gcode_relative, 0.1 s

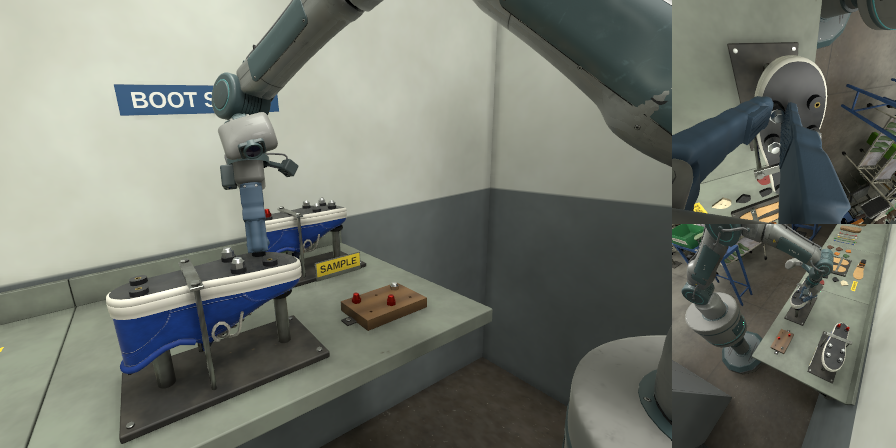R 586 171 189, -28 16 -95, -83 46 32, 15. Camera 88 420 353, 74 -63 -25, -66 -75 -7

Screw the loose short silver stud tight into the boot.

G91 G1 X1.9 Y0.8 Z0.0 A-0.1 B-0.3 C-12.6 S9.3
